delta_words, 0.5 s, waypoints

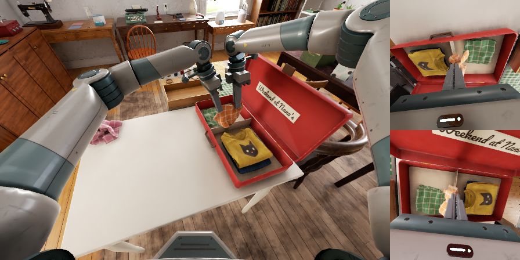R 199 439 550, 19 97 -14, 28 -19 -94, 3. L 112 439 522, 38 92 -7, -28 19 94, 2. Base. Head 0 48. Camera 586, 0 75 66, 100 0 0

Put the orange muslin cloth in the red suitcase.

R down 10 near 1 tipnear 1 tipright 1 close 3 L down 10 near 1 tipnear 1 close 2 B500500500
